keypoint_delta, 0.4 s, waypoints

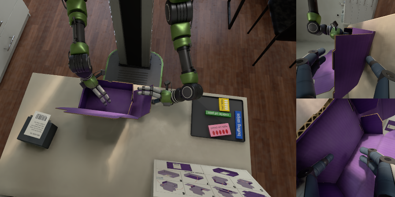R -198 992 415, 44 75 -49, 51 -66 -55, 64, tips 0 -38 145, 12 43 146, -12 42 147. L -6 941 410, -99 12 9, 12 99 -1, 101, tips 0 60 145, 12 -57 147, -12 -58 147. Base. Camera 1034, 2 92 39, 100 -2 0

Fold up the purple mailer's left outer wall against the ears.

R500513500490518514517478485t500471498i500500500m500500500 L496500499487476503508484500t500498500i500500500m500500500 B500500500
